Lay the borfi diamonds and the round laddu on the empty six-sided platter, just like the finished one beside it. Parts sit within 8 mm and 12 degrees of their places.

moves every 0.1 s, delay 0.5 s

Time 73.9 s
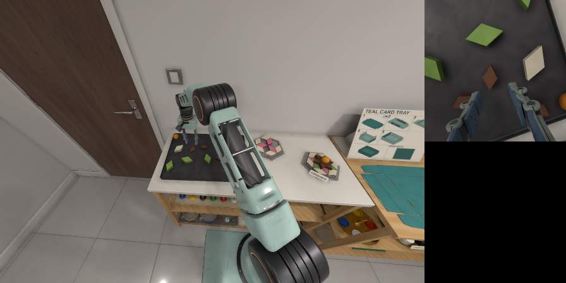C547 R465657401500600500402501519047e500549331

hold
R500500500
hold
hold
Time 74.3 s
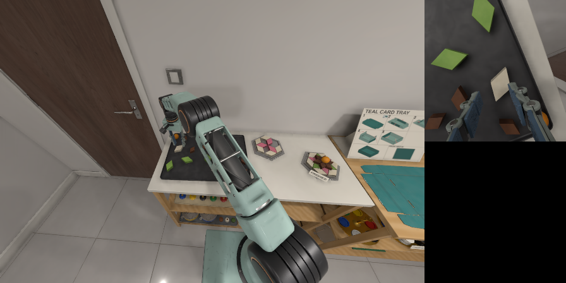C547 R448659399501600500402501522047e491558330

R500505500
R500510500
R500513500
R500512500
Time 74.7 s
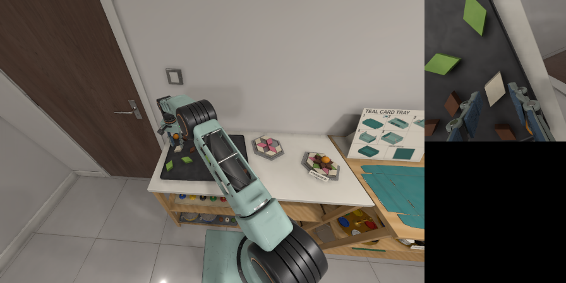C547 R446661399500600500403500523047e490560330

R500510500
R500507500500500500493
R500504500
R500502500
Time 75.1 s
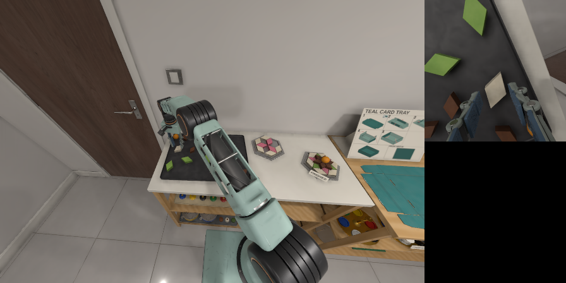C547 R446663399500600500403500523047e490560330

hold
R500500500500500500492
hold
hold
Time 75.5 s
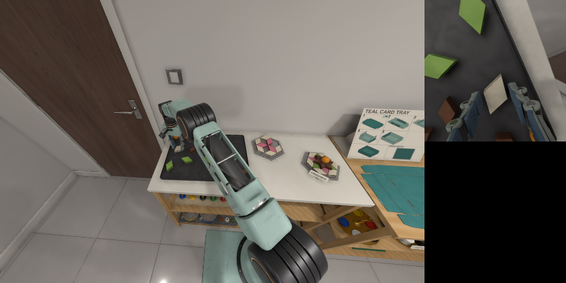C547 R446667399500600500403500523047e489563331

hold
hold
hold
R500494500
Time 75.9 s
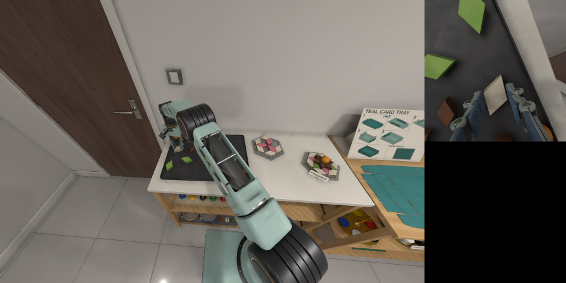C547 R446668399500600500403500523035e489563331

R502486500
R509476501500496500500
R520471502500492500500
R536475503500489500500
R549484504500488500500
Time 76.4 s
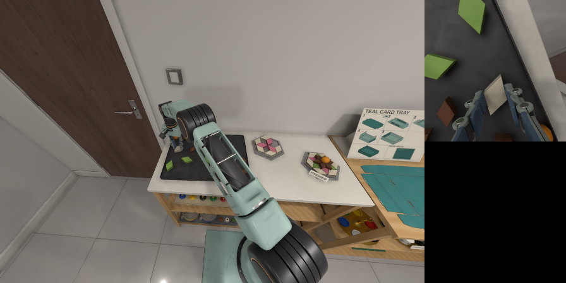C547 R446667399500600500403500523034e489563331

R555492505499489500500
R556497505499489500500
R557500505499488499500
R557500505500488499500
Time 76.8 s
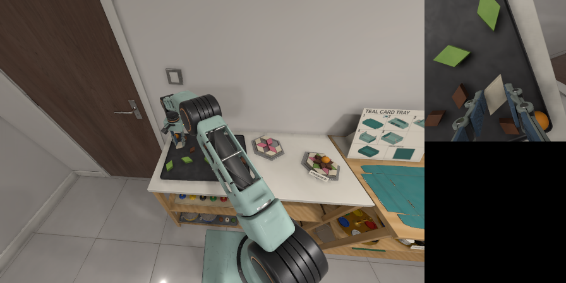C547 R450659399500600500401500517034e493556330

R557499506500489500500
R557500505499489500500
R556500505499489499500
R556500505500489499500
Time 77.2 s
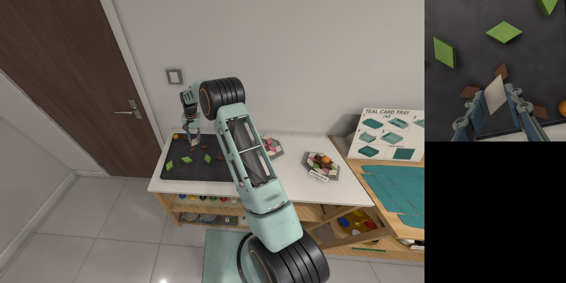C547 R476654401500600500400500497034e506544330

R557500505500488500500
R556499505500488500500
R557500505499489499500
R557500505500489499500
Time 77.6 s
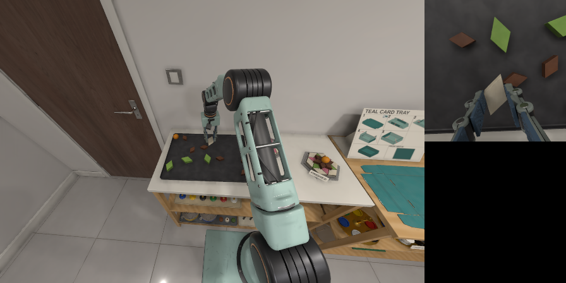C547 R500654404500600500402500480034e520539331

R556500505500488500500
R557500506500488500500
R556500506500489499500
R556501505500489499500
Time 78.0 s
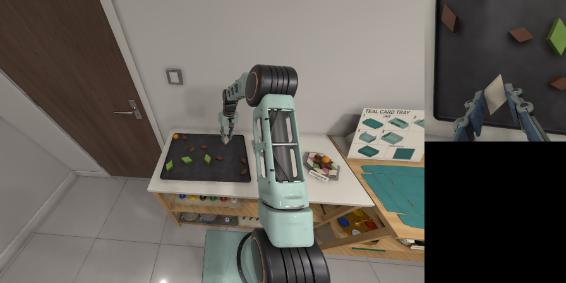C547 R525654406500600500407500463034e534538332

R557500505500488500500
R557500505500488500500
R556500505500489499500
R556500505500489499500
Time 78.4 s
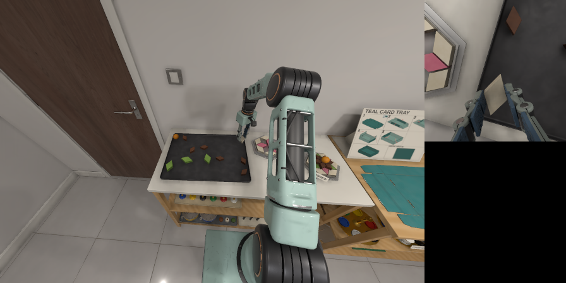C547 R550654409500600500415500448034e547540332

R556501506500488500500
R554504505500488500500
R545507504500489499500
R535510503500489499500
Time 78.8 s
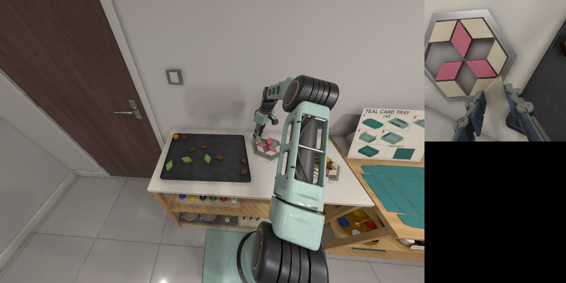C547 R574654411500600500425500434034e560545333

R521511503500490500500
R512511502501493500500
R504506501501496499500
hold
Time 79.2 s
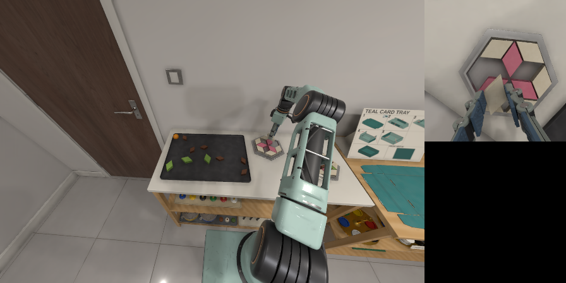C547 R598655413500600500438499421034e572556333

hold
hold
R500504500500501500500
R500507500500502500500
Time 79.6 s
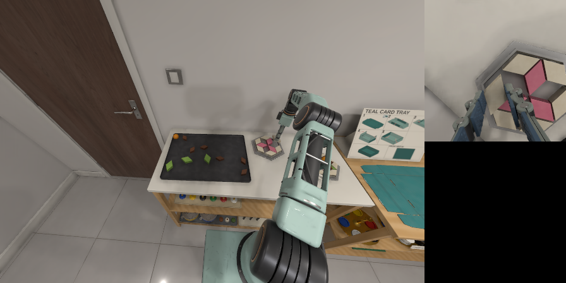C547 R606659414499600500448500415034e577566334

R500510500
R500512500
R500512500
R500510500
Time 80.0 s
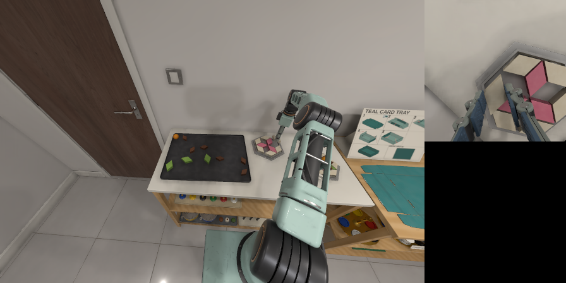C547 R606660414500600500449500414034e577565335

R500507500
R500504500
R500502500
hold
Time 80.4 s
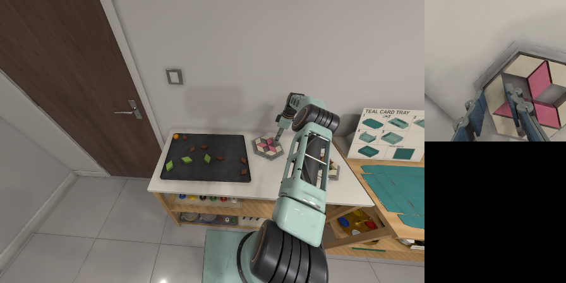C547 R606664414500600500448500415034e577567335

hold
R500501500500500500505
hold
hold
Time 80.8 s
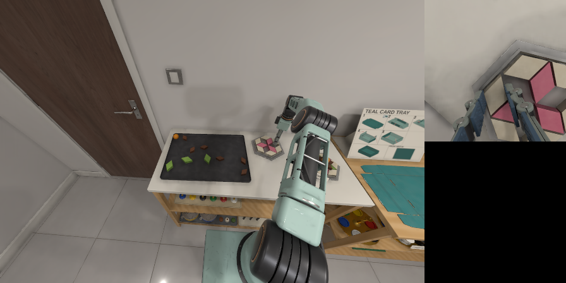C547 R606667414500600500448500415034e577569336

hold
R499496500
R499490500
R493483499500501500500
R482478496
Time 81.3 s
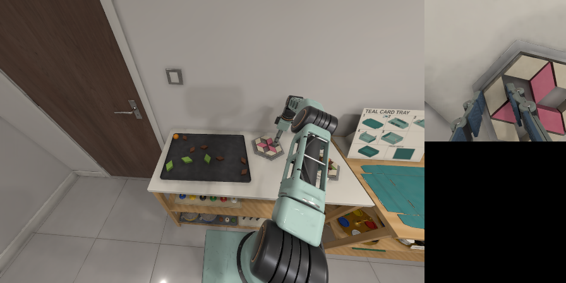C547 R606667414500600500448500415039e577569335

R468479492500502500508
R456485488500502501500
R448492487499502501500
R446497486499502500500
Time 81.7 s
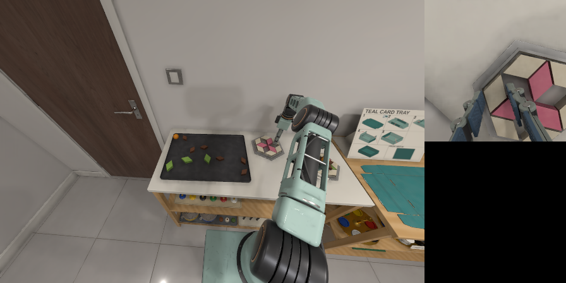C547 R606665414500600500448501415039e577568335

R445499486500502500500
R445499486500502501500
R445499486499502501500e479482496
R445500487499502501500e478485496
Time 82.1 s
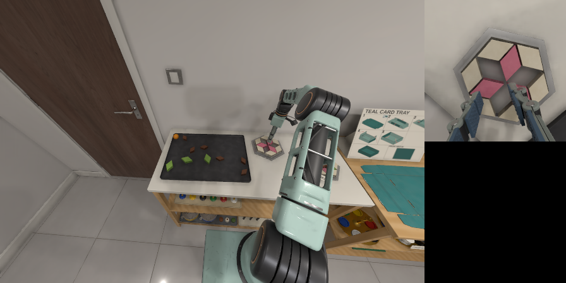C547 R593658411500600501446501416046e572553332

R445500487500502501500e476486497
R446500486500502500500e474487497
R446500486500502500500
R446500486500502501500
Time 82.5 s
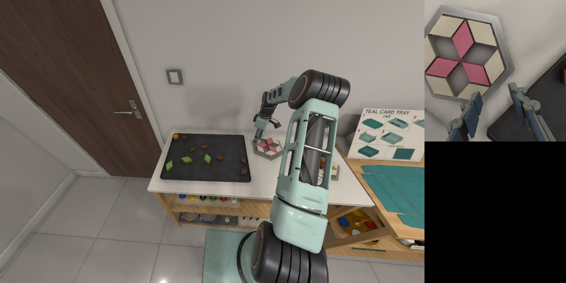C547 R567657404500600501443501418047e562541330

R445500486499502501500
R446500487499502500500
R445500487500502500500
R446500486500502501500
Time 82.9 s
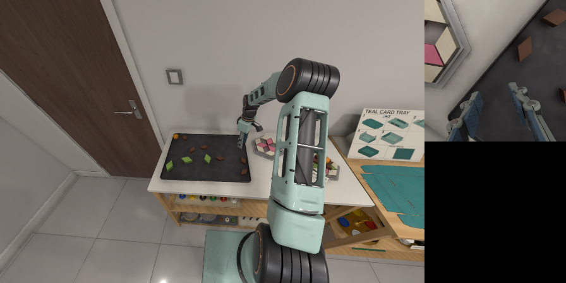C547 R543657398500600501440501420047e551534328

R446500486500502501500
R445500487500502500500
R446500487500502500500
R445500486500502501500
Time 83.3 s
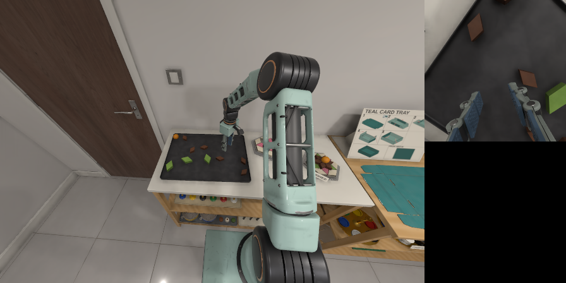C547 R520657392501600500438500422047e539531327

R446501486500502501500
R447501487500502500500
R452503488500502500500
R461505490500502501500
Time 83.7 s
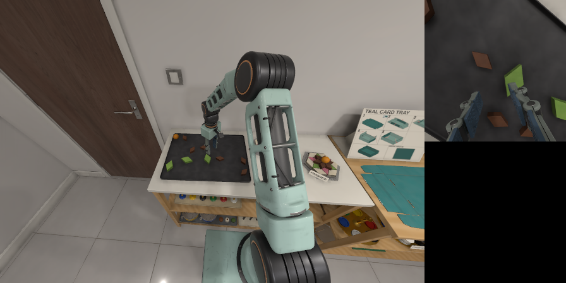C547 R496657386501600500435501424047e526530325

R472507493
R483508496500501500500
R492507498500501500500
R497504499
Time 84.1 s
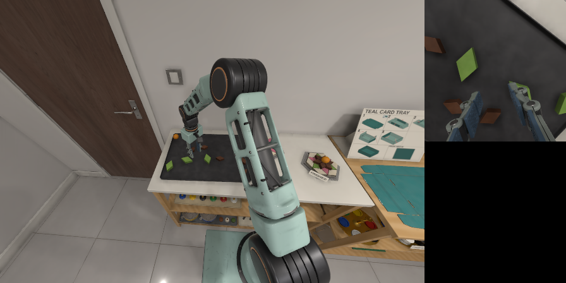C547 R473657380501600500433501426047e513532324

hold
hold
R500504501
R500509501
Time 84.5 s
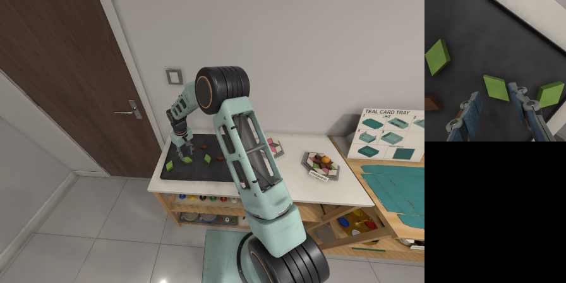C547 R462660377501600500431500427047e505535324

R500512501
R500512500
R500509500
R500506500500500501493
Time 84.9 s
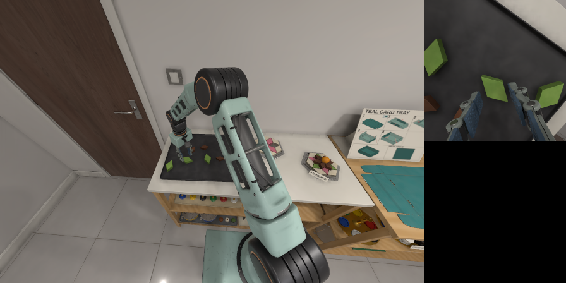C547 R462661377500600500431500428047e505536324

R500504500
R500502500500500500500
hold
hold
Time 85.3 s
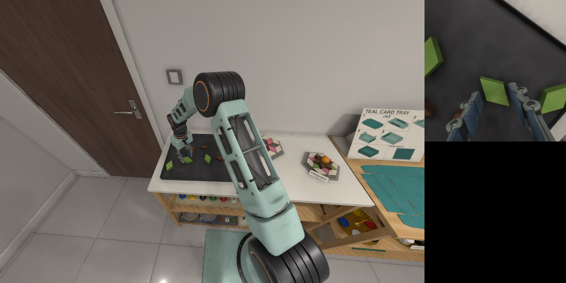C547 R462666377500600500431500428047e504539325

R501500500500500500492
hold
hold
hold
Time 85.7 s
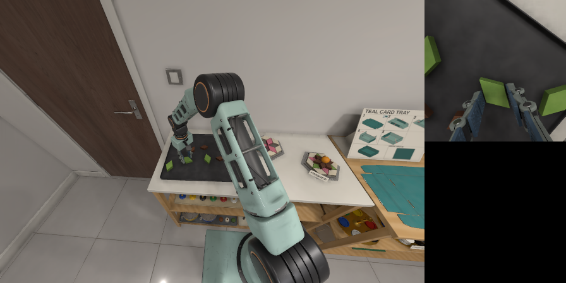C547 R462667377500600500431500428040e504540326

hold
hold
R500494500
R501487500
R507477501500499500500
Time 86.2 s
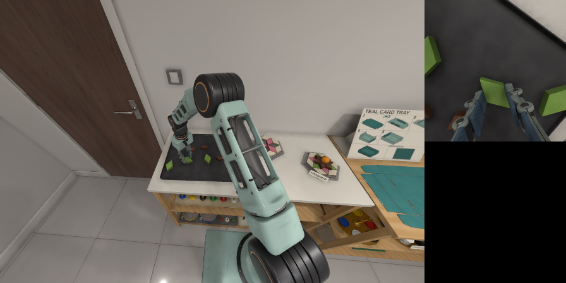C547 R462667377500600500431500428034e504540326

R516472503
R532475507500498500500
R546483510
R552491511499498500500
R553496511499497500500
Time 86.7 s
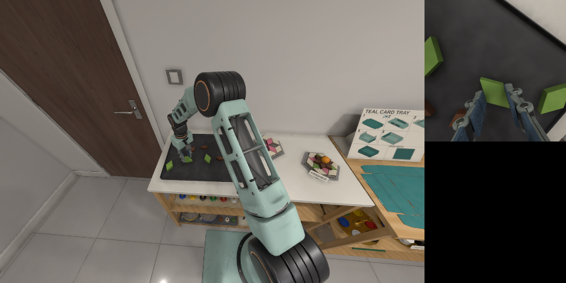C547 R462665377500600500431500428034e505538325

R553500510
R554500511500498499500
R554500510500498499500
R554500511500498499500
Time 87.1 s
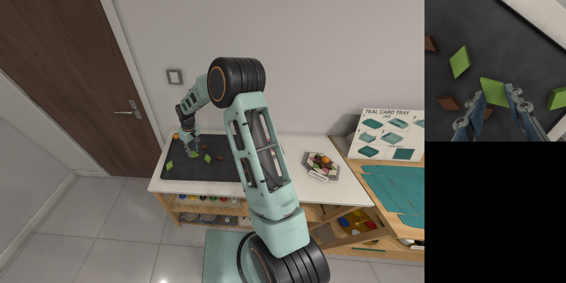C547 R475655380500600500433500426034e514530323

R554500511500498499500
R553500511500497500500
R554500511
R555500511500498499500
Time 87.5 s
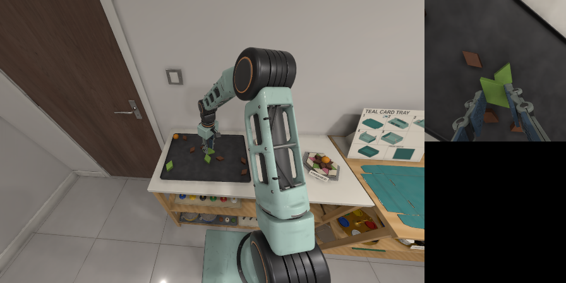C547 R498654385499600500435499424034e526528323

R553500511500498499500
R553500511500498499500
R554500511500498500500
R554500511500498500500
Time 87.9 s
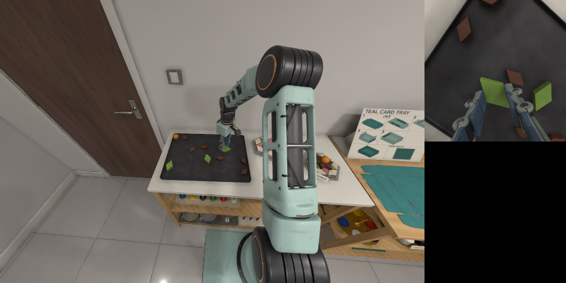C547 R521654389500600500438500421034e538528324

R553500511500498499500
R553500510501497499500
R554500511
R554500511500498500500
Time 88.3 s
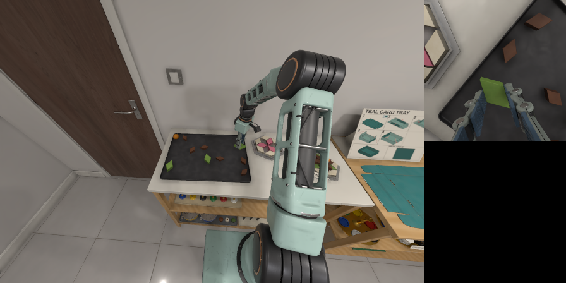C547 R545654394500600500441500419034e550530325

R551502511500498500500
R549504510500498499500
R542507508500498499500
R532509507500498499500
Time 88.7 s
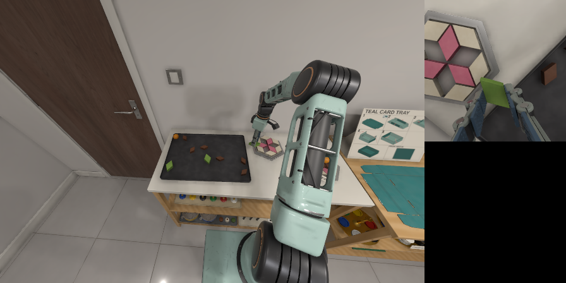C547 R568654399500600500444500417034e561536326

R520511504501498499500
R510510502501498499500
R504506501
hold
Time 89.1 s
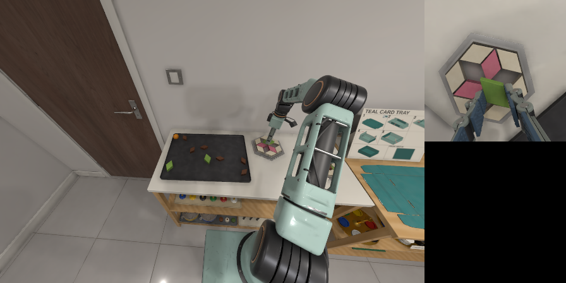C547 R590654404500600500446499416034e572545328

R500500500500500500500
hold
R499500500
R499502501
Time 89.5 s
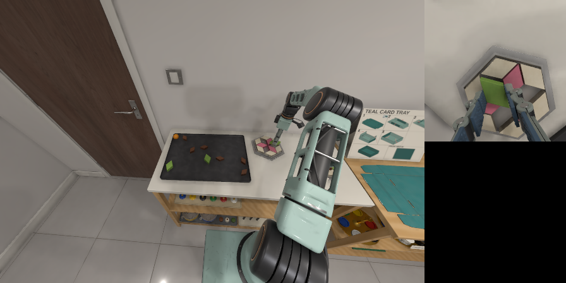C547 R600659406500600500449500414034e576552329

R499505501500499500500
R499508501
R499510501
R500510500
R500508500
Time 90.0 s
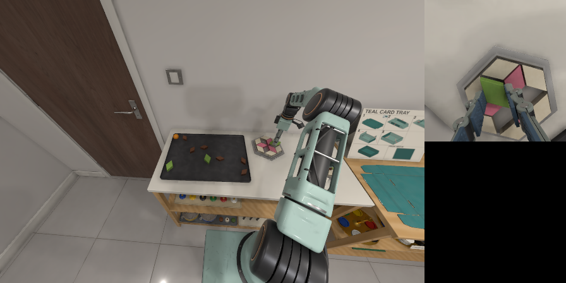C547 R600659406500600500449500414034e576553330

R500506500
R500504500
hold
hold
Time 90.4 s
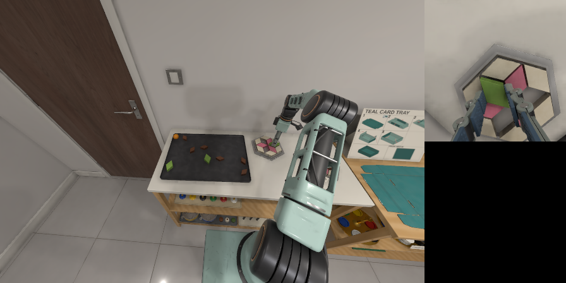C547 R600663406500600500450500413034e577555331

hold
R500500500500500500505
hold
hold
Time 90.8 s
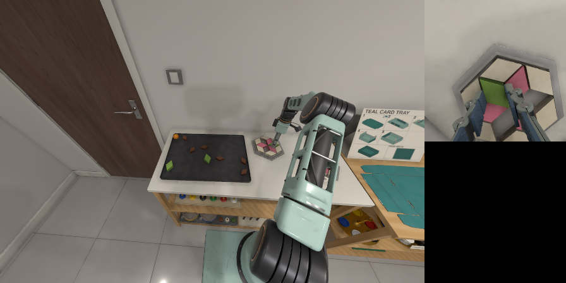C547 R600665406500600500450500413034e577556331

hold
R500497500
R500491500
R493484498500501500508
R483479496500504500500
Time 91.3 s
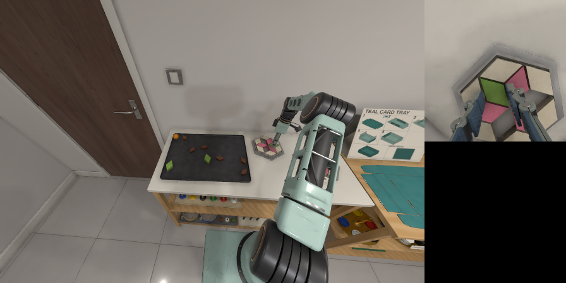C547 R600665406500600500450500413039e577556331

R469480493500506500500
R457486490500506500500
R449492487500506501500
R447497487500506501500
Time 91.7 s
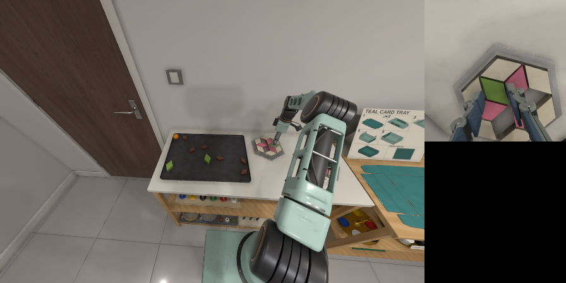C547 R600663406500600500450500414039e577555331

R448499487499506500500
R447500487499506500500
R446500488500506501500
R448500488500506501500
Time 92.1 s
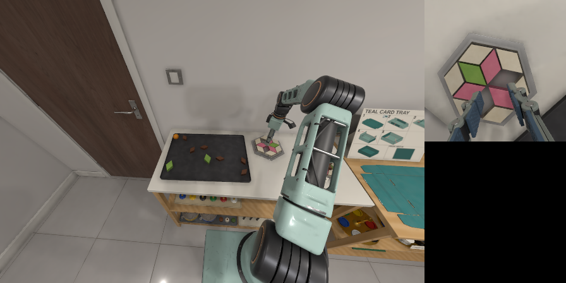C547 R585656402500600500443501418047e570544328

R447500487499506501500
R447500487499506500500
R446500488500506500500
R448500488500506501500
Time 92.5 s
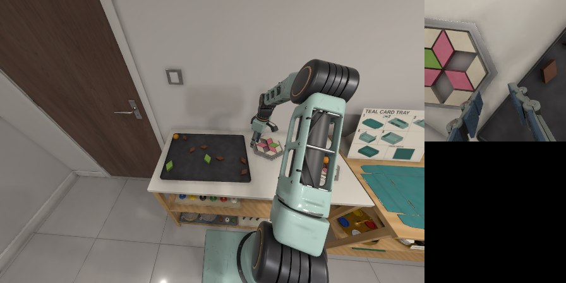C547 R562655397500600500436501424047e559535326

R448500487500506501500
R447500487500506500500
R446499488500506500500
R447500488500505501500
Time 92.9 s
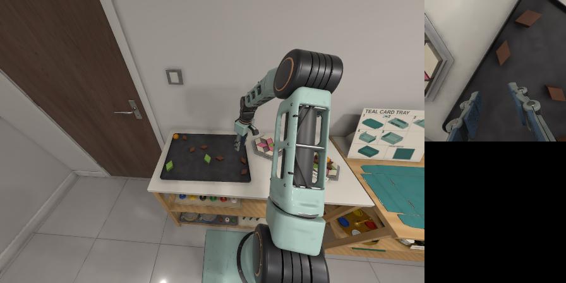C547 R542655392500600500429500429047e547529324

R447500487500505501500
R447500487500506500500
R447500487500506500500
R447500488500506501500
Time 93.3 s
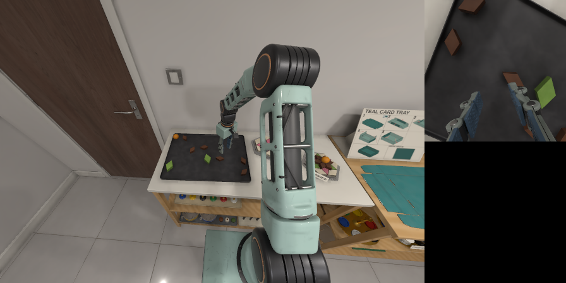C547 R516655386501600500423501437047e534527323

R447500488500506501500
R447500487500506501500
R447500487500506500500
R447500488500506500500
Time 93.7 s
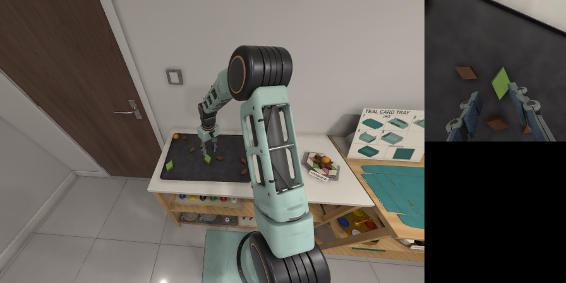C547 R493655380500600500417501444047e522526321

R447501488500506501500
R449503488500506501500
R455505489500506501500
R463508491500506501500
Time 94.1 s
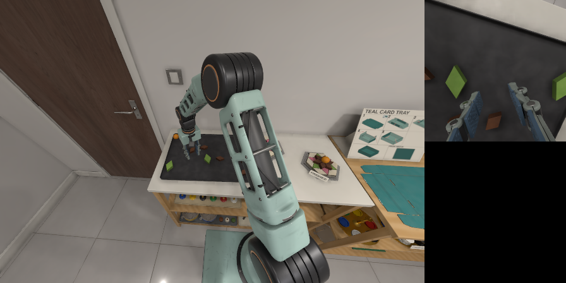C547 R473655375500600500413500451047e509528319

R474509494500505500500
R485510497500504500500
R494509499
R499504500501501501500
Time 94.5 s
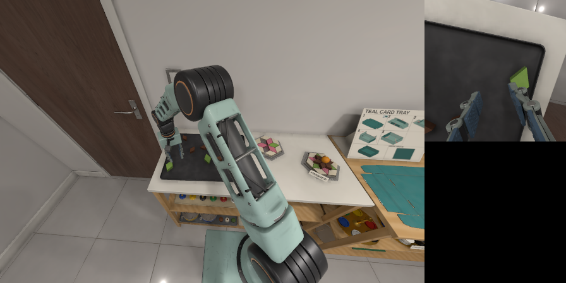C547 R447656369500600500408500460047e496533317

hold
hold
hold
R500505500
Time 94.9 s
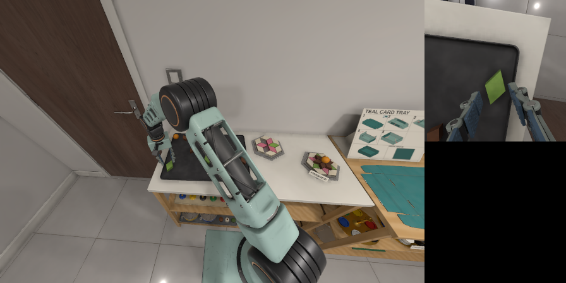C547 R438660367501600500406500467047e488539316

R500509500
R500512500
R500512500
R500510500
